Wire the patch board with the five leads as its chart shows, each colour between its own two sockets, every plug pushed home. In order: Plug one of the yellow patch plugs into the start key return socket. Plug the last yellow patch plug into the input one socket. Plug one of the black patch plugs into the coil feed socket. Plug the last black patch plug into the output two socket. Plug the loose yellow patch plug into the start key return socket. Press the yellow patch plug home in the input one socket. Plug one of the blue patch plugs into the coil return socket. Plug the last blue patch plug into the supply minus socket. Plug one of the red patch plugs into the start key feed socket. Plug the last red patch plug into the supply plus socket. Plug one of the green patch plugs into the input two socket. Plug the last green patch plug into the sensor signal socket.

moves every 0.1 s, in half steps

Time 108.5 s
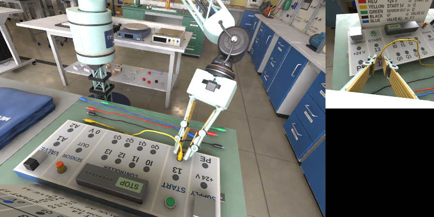C537 R525603335466581453418499558024e487481456

R503482508
R509464515502498501500
R514450522511490505500
R511448523523482508500
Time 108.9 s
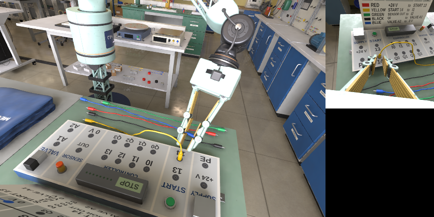C537 R527596338466582453416497555024e487474458

R506450520528478511500
R502458521530478512500
R499466522530478512500
R493470521528478511500
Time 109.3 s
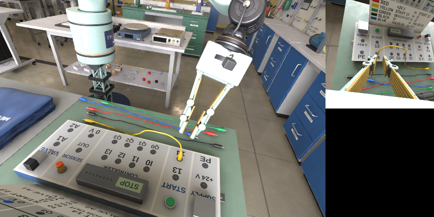C537 R527587342467587465409481537024e486471458

R488472521528478511500
R484476521528478511500
R479482521530478512500
R473484521530478512500
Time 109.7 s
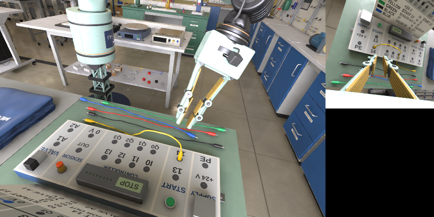C537 R524581348465591478406467513024e484471456

R468488521530478512500
R463490523529478513500
R460496525527478513500
R455500526528478511500
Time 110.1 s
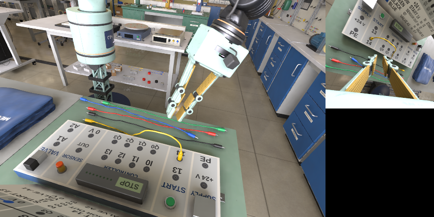C537 R516579353461591489409459489024e481473454

R450500523530478512500
R448502522529478513500
R444508525529478513500
R442508526529476513500
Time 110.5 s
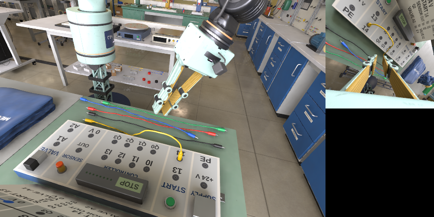C537 R505580358454589500417457465024e478473451

R439510522529476513500
R436512523529478513500
R434512523529478513500
R434514523529478513500
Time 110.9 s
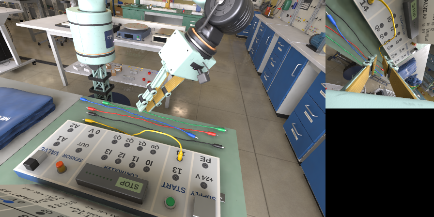C537 R491582362446584508429460442024e475473449

R437516522527478513500
R437516522527478513500
R438518520529476513500
R441518519529476513500
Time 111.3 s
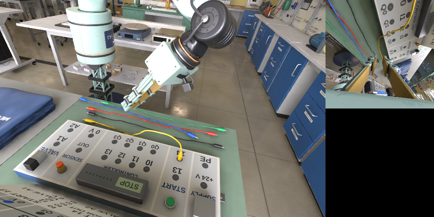C537 R478585367438577514444469423024e472474447

R444520516526476514500
R447518515526476514500
R452520513527478513500
R457522511527478513500
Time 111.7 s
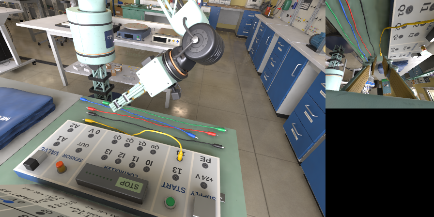C537 R469589370430570517459480411024e471478445

R465524510527476513500
R472524509527476513500
R480520506521480512500
R488520503515486509500
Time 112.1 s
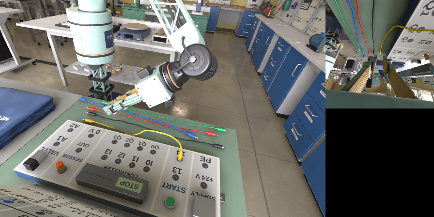C537 R462594371422561517475495403024e472485445

R494518504510490507500
R496514500506494505500
R497510501
R498508499502498501500
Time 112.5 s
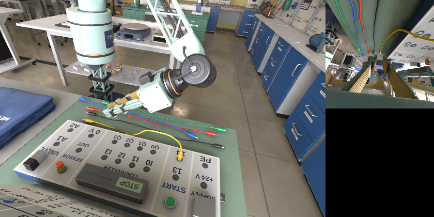C537 R461597372420557516480500402024e473491445

hold
hold
hold
R481504502
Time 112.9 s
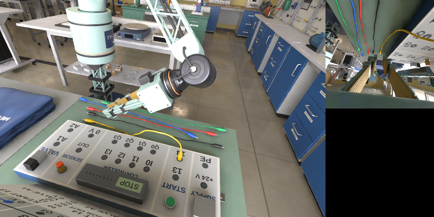C537 R461597372419557516481500402024e473491445

R460510506
R440518510
R434524514
R432530515499500497500
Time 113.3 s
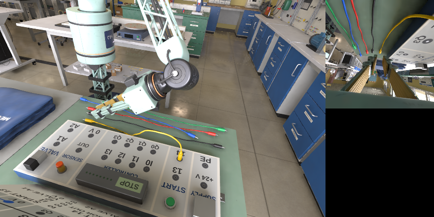C537 R448602374419557516481500402024e468484443

R435534512
R455536508
R477534503
R491530500
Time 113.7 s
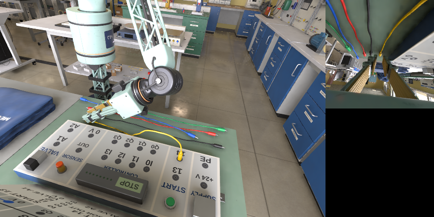C537 R439609376420557516481500402024e464482440

R496526498
R500520500
hold
R500504500
hold
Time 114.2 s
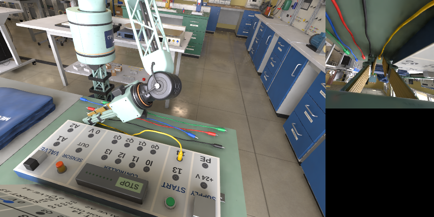C537 R439612376420557516481500402024e464486440

hold
R500504500498500499490
R500504500498500499490
R500504500500500500490
hold
